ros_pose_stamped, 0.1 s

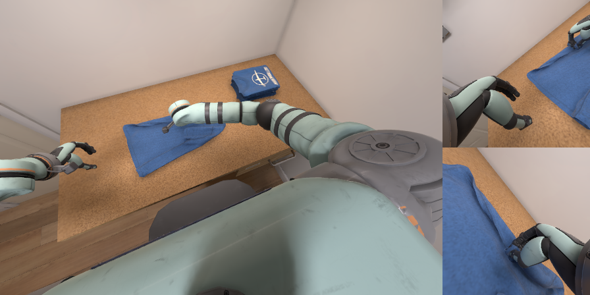R 535 -6 821, 8 1 -100, 99 14 9, 0, tips 12 39 101, 19 48 105, 4 48 104. L 399 284 937, 1 -17 -99, -100 -4 0, 43, tips 13 -11 104, 17 -67 105, 4 -67 105. Base. Camera 92 -23 1396, 38 -19 -91, -38 -92 3
right_pose: {position: {x: 0.5350, y: -0.0055, z: 0.8214}, orientation: {x: 0.655, y: 0.754, z: 0.032, w: 0.028}}
right_gripper: {position: 0.0000}
right_thumb: {thumb_x: 0.0120, thumb_y: 0.0390, thumb_z: 0.1008}
right_index: {index_x: 0.0186, index_y: 0.0476, index_z: 0.1048}
right_middle: {middle_x: 0.0037, middle_y: 0.0483, middle_z: 0.1044}
left_pose: {position: {x: 0.3991, y: 0.2841, z: 0.9371}, orientation: {x: 0.718, y: -0.690, z: 0.062, w: 0.059}}
left_gripper: {position: 0.0430}
left_thumb: {thumb_x: 0.0130, thumb_y: -0.0113, thumb_z: 0.1042}
left_index: {index_x: 0.0174, index_y: -0.0667, index_z: 0.1048}
left_middle: {middle_x: 0.0038, middle_y: -0.0671, middle_z: 0.1050}
base: {forward: 0.0000, left: 0.0000, turn_left: 0.000}

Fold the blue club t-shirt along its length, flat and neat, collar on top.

right_pose: {position: {x: 0.5351, y: -0.0068, z: 0.8293}, orientation: {x: 0.655, y: 0.754, z: 0.032, w: 0.028}}
right_thumb: {thumb_x: 0.0180, thumb_y: 0.0660, thumb_z: 0.0838}
right_index: {index_x: 0.0159, index_y: 0.0246, index_z: 0.0924}
right_middle: {middle_x: 0.0040, middle_y: 0.0358, middle_z: 0.0983}
left_pose: {position: {x: 0.3991, y: 0.2842, z: 0.9372}, orientation: {x: 0.718, y: -0.690, z: 0.062, w: 0.058}}
left_gripper: {position: 0.0434}
left_thumb: {thumb_x: 0.0127, thumb_y: -0.0114, thumb_z: 0.1042}
left_index: {index_x: 0.0173, index_y: -0.0665, index_z: 0.1048}
left_middle: {middle_x: 0.0038, middle_y: -0.0669, middle_z: 0.1050}
base: {forward: 0.0000, left: 0.0002, turn_left: 0.000}
